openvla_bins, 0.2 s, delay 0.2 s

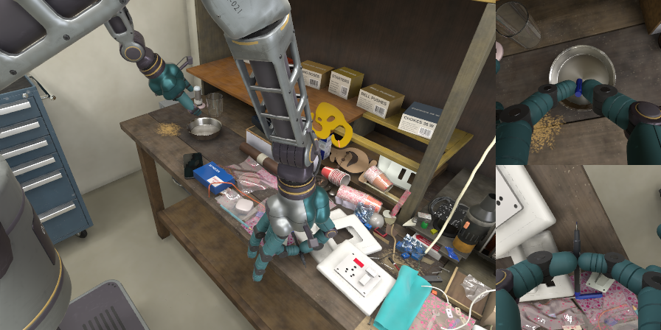R 138 233 865, 12 78 62, -98 21 -7, 0, tips 0 -17 208, 37 124 233, 0 12 211, -37 124 232. L -216 -230 1293, 43 43 80, 50 62 -60, 5, tips 0 18 232, 37 -124 232, 0 -15 234, -37 -136 228. Camera 1522, 1 -80 -61

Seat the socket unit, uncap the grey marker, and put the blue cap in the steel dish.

127 131 130 128 128 128 0 128 128 128 128 128 128 128 128 128 128 128 128 128 128 128 128 128 128 0 128 128 128 128 128 128 128 128 128 128 128 128
